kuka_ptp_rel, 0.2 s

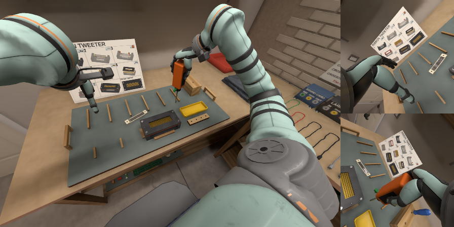R joints 44 71 2 120 118 -116 60, 457 -303 268, 2 -1 -100, 92 38 2, 36, tips 13 15 104, 18 63 105, 3 63 105. L joints 110 45 -73 113 108 -110 127, 468 13 258, 0 0 -100, -100 0 0, 81, tips 13 10 103, 18 -89 104, 3 -90 105. Torso joints 235. Base. Camera 134 -44 515, 52 -37 -77, -51 -86 7

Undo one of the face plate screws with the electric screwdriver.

R: PTP_REL {A1 -1.34, A2 -0.66, A3 -0.46, A4 3.73, A5 -1.12, A6 1.59, A7 1.17}
R: GRIP(21.0)
L: PTP_REL {A1 0.01, A2 -0.10, A3 -0.01, A4 -0.15, A5 -0.01, A6 -0.01, A7 -0.06}
